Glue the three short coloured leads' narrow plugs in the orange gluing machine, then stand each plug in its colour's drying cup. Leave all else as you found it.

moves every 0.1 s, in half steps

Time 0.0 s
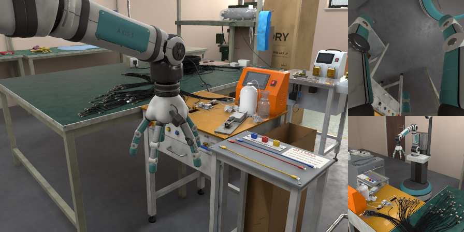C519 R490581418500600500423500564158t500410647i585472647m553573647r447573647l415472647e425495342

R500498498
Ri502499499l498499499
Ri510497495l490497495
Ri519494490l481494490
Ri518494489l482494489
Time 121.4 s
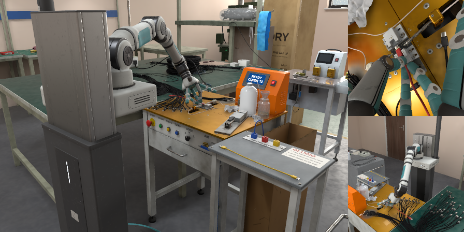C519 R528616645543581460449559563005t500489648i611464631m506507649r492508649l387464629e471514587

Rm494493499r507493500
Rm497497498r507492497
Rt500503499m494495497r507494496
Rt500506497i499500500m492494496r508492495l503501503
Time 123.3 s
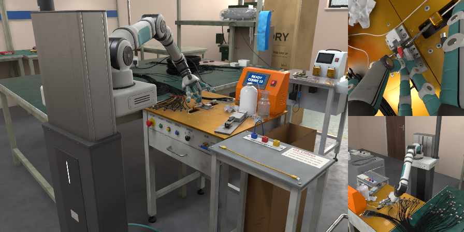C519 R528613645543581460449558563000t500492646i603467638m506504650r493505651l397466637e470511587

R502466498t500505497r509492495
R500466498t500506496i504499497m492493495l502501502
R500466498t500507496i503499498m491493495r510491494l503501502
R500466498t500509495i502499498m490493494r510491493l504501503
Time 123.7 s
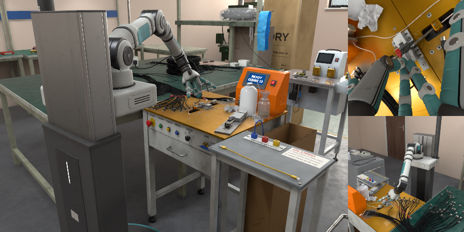C519 R528606645543581460449559563000t500491646i604466637m506502650r494504651l398467638e470507585

R500478496i499500500m490492494r510490493l504501503
Rt500510494i498500501m489491493r511489492l505501503
Rt500510494i495502504r512488492l504501502
Rt500511493i494502504m488490492r512487491l503501502
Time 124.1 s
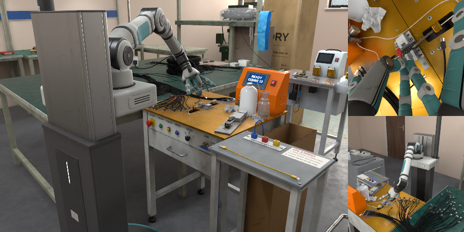C519 R528603645543581460449559563000t500492646i603467638m506502650r494505651l404468641e470505585

Rt500512493i494502504m488489492r513487491l504502502
Rl505502503
Ri496501502
Ri496501502l503501502
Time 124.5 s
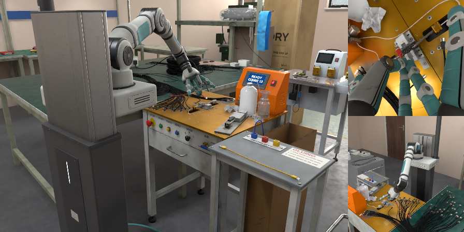C519 R528603645543581460449559563000t500491646i596469642m506502650r494504650l408470644e470505585

R500496498t500514491m487488491r514486490
R496488500502500502500t500517489i497501501m485486489r515484488l500500499
R492476503506498503500i499500500m485486488r516483487l498499498
R486454505513498505500t500518488m484485488l497499498
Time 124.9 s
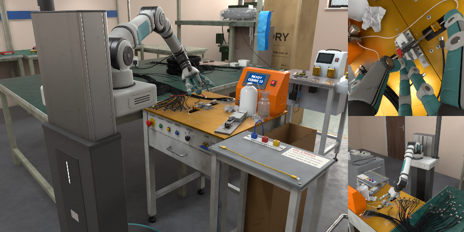C519 R527601646542582462448557564000t500491646i592470643m505502649r494504651l409471644e469503584

R481434510519498508500t500519487i502500499m484484487r517482486l497499499
R477410508523500512500m484483486r517481485
R478394502528502515500t500520486i501500500m483483486r518480484
R485382492530506517500t500521485i499500500m483482485l501500500
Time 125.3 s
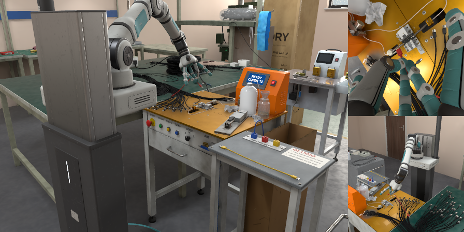C519 R522584648536590476444541572000t500492646i594470643m505501649r494504651l406469643e467485576

R494378479530510519500i498500501m482482484r519479483
R506386461530514519500t500522484m482481484r519478482l502501501
R520398442526520519500t500523483i498500501m482481483r520478481
R532416424522526518500i498501501m481480482r520477480l502501501
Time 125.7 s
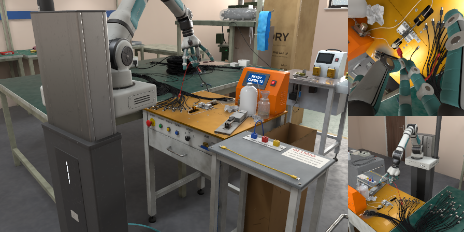C519 R523561641522597494449517584000t500492646i592470644m505501649r494504651l408470644e467466558

R543434413520530516500t500524482i498501501l502501501
R552456402518534514500i498501501
R559470393515538512500l502500501
R565480389513540513500
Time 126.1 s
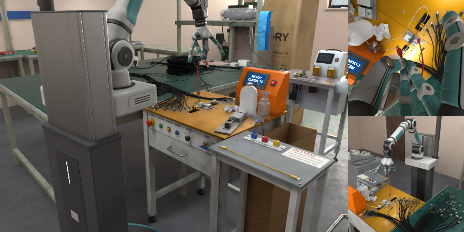C519 R533550622511599503470500595000t500492646i590471645m505501649r494504651l410471645e468456542

R564484385511542513500
R566486384511540511500
R566488386511540509500
R569492388511540507500
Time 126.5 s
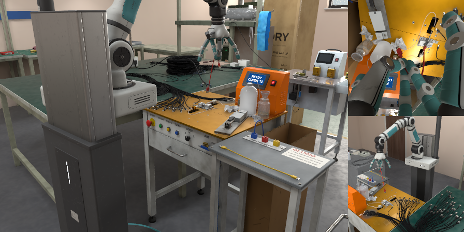C519 R547548598504599510501490599000t500492646i590471645m505501649r494504651l411471645e470452530

R573496390511538505500
R575502390508536503500
R577506391506536499500
R579510395506536497500
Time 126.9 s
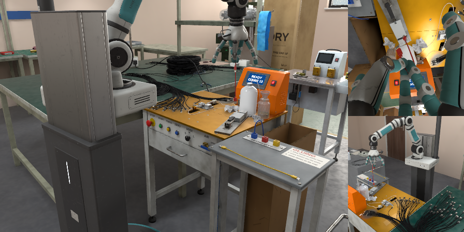C519 R564548575505599516528483594000t500492646i590471645m505501649r494504651l411471645e475452522

R580510397506536497500
R580514397506536497500
R578518399506534495500
R571532406504532496500
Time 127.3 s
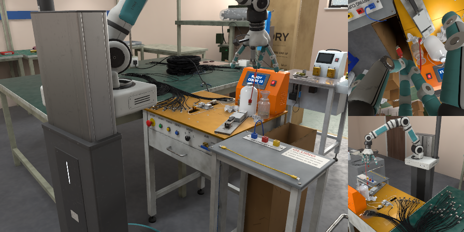C519 R582551554512598519551478583000t500492646i590471645m505501649r494504651l411471645e482454517

R563548415504530496500
R553566426506528495500
R539580436505524493500
R521588448503518494500
